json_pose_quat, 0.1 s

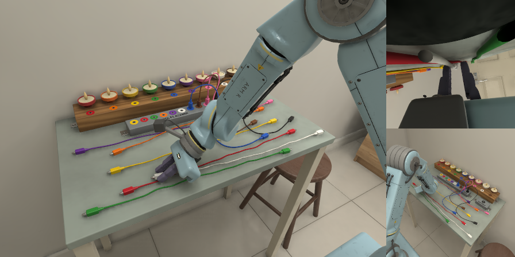R 490 292 807, 14 75 -64, -98 18 0, 18. Base. Camera 91 419 1244, 71 -38 -60, -45 -89 2
{"arm": {"position": [0.490, 0.292, 0.807], "rotation": [0.324, -0.581, 0.696, 0.271], "gripper": 0.018}, "base": [0.000, 0.000, 0.000]}

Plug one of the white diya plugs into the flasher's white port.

{}
